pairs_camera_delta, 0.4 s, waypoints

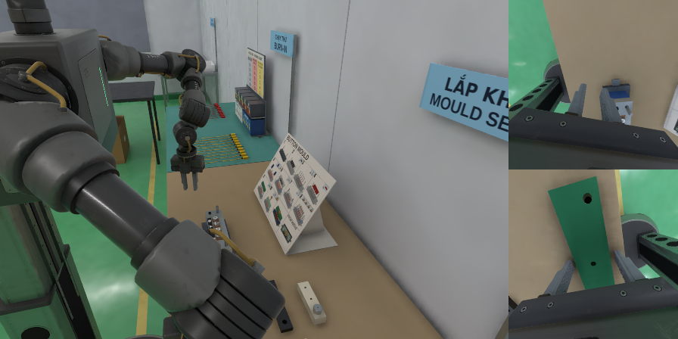R -137 429 710, 0 89 46, -98 10 -20, 74. L -236 63 1141, 0 89 46, 100 4 -8, 26. Base. Camera 728, 0 -89 -46

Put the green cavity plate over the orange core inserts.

R: position x=+0 y=+4 z=+2 rotation rx=+0.1 ry=-0.4 rz=-0.3 | L: position x=+0 y=+0 z=+0 rotation rx=+0.5 ry=+0.0 rz=-0.2 | base forward=+0 left=+0 turn_left=+0.0
